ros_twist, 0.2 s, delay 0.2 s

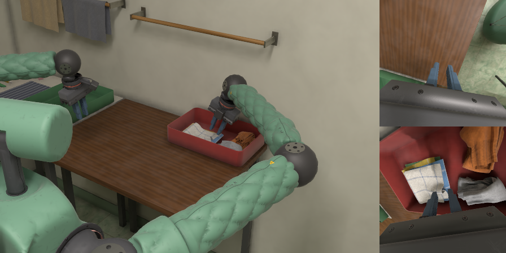R 929 18 82, 0 33 -94, 0 -94 -33, 25. L 588 379 182, 17 0 -98, -98 0 -17, 20. Camera -357 -710 903, 73 48 -48, 56 -83 2

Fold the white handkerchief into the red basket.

right_twist: {linear: {x: -0.005, y: -0.032, z: 0.082}, angular: {x: -0.22, y: -0.01, z: 0.00}}
right_gripper: {position: 0.025}
left_twist: {linear: {x: 0.000, y: 0.000, z: 0.000}, angular: {x: 0.00, y: 0.00, z: 0.00}}
left_gripper: {position: 0.020}
